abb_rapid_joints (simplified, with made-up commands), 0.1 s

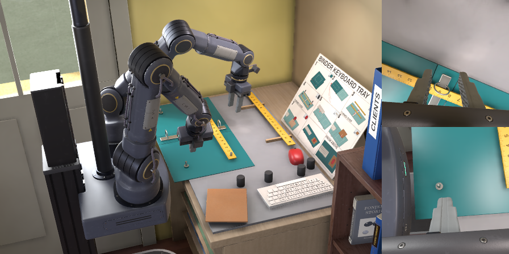R joints -36 13 -16 137 23 30 91, 274 -37 120, -1 47 -88, 100 0 -1, 0. L joints -36 55 -59 82 21 67 0, 518 232 98, -12 9 -99, 29 -95 -12, 39. Torso joints 479. Base. Camera -74 -1531 1111, 19 84 -51, 96 -26 -6
T_ROB_R: MoveAbsJ [-36.4,12.8,-16.0,137.2,23.2,29.9,90.6], v10, fine, tool0;
T_ROB_R: g_MoveTo 0.0;
T_ROB_L: MoveAbsJ [-35.6,55.3,-59.1,81.8,20.6,66.8,0.3], v10, fine, tool0;
T_ROB_L: g_MoveTo 39.3;
Set_torso [479.1];
Set_base [0.0,0.0,0.0];

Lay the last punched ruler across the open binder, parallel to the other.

T_ROB_R: MoveAbsJ [-36.5,12.7,-16.1,137.1,23.1,30.1,90.8], v10, fine, tool0;
T_ROB_L: MoveAbsJ [-34.2,55.8,-56.5,78.5,18.2,67.8,-6.4], v150, fine, tool0;
Set_base [0.1,0.0,0.0];
